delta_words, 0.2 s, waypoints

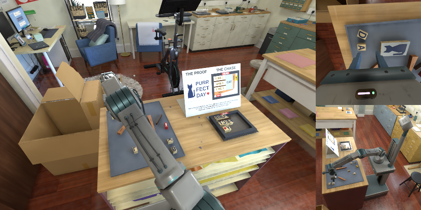R -258 641 670, 1 100 -1, 95 -1 30, 44. Base. Camera 719, 0 67 75, 100 0 0

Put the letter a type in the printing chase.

R left 28 down 6 away 4 tipleft 1 B501500500
